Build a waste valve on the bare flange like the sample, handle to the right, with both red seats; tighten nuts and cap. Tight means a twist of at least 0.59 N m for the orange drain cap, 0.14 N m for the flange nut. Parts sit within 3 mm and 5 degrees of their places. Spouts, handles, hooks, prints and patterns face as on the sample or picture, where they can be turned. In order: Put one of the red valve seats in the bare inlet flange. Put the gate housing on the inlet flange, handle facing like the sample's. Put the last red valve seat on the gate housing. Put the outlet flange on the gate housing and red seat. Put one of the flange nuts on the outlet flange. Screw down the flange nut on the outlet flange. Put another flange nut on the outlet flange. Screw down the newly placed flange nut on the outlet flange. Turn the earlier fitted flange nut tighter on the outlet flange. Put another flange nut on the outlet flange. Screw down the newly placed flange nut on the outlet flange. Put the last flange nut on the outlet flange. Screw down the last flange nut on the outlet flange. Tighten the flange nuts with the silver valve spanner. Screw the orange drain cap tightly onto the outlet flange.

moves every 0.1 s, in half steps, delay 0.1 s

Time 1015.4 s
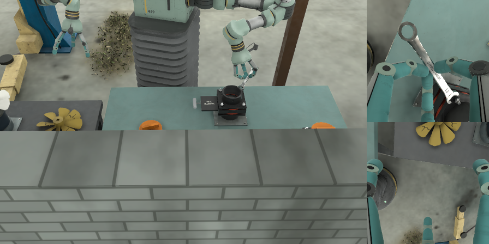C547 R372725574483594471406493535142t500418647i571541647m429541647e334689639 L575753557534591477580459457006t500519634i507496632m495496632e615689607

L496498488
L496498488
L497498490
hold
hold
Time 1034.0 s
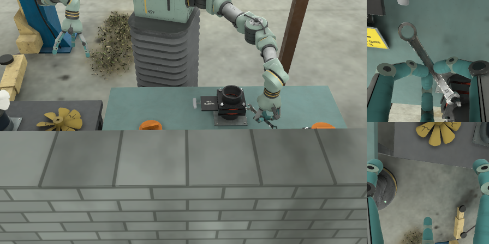C547 R372725574482594471406493535142t500418647i571541647m429541647e334689639 L586752489502600507420506440006t500519634i506496633m494495633e577688556

L498494506
hold
hold
hold
L496476505
L490454505499502504500
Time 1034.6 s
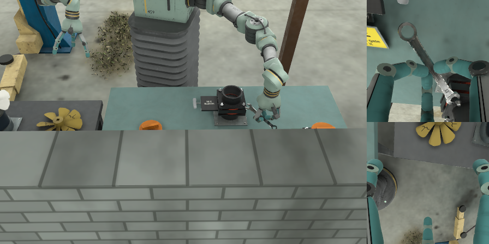C547 R372725574482594471406493535142t500418647i571541647m429541647e334689639 L585752490502600507421506440006t500519634i506496633m494495633e577687556

L461438501491508514500
L428440499485514524500
L399452497477518534500
L387470494473520537500
L397504496474518535500
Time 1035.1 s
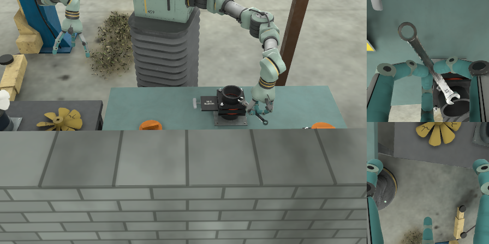C547 R372725574483594471406493535142t500418647i571541647m429541647e334689639 L573742488488599498416489446006t500519634i506496633m494495633e582683560

L416534497479514528500
L447554499487508519500
L472554500
L491536501
L497516503
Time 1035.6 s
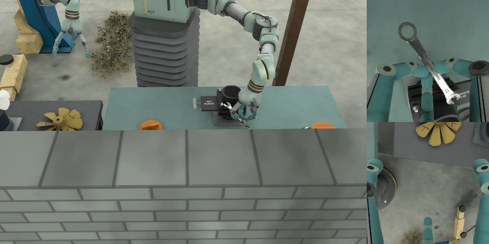C547 R372725574483594471406493535142t500418647i571541647m429541647e334689639 L559749487473595488416470456006t500519634i506496633m494495633e587691564

hold
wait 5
L499496502
hold
hold
L499496502
